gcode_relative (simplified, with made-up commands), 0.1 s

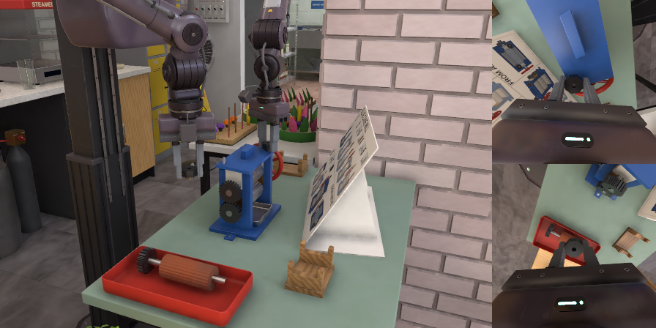R 402 -235 222, 0 0 -100, 78 62 0, 32. L 435 82 194, 0 0 -100, -92 38 0, 34. Base. Camera 908 -932 552, -44 83 -35, 88 47 0

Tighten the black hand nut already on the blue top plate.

T1 G91 G1 X0.0 Y0.0 Z0.0 A0.0 B0.0 C0.0 S0.0
T2 G91 G1 X0.0 Y0.0 Z0.0 A0.0 B0.0 C0.0 S59.8
